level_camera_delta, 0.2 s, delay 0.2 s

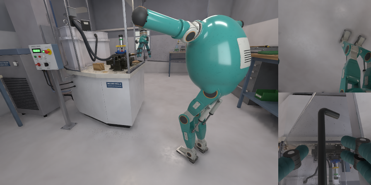R 812 -49 1597, -72 69 9, -12 1 -99, 45, tips 0 -31 145, 12 31 147, -12 31 147. L 43 67 981, 3 99 -16, 62 11 78, 126, tips 0 75 145, 12 -74 147, -12 -74 147. Base. Camera 1067, -2 37 93, 100 4 0

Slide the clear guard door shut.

R498500500500500501501t500500500i500500500m500500500 L500500500 B500500500
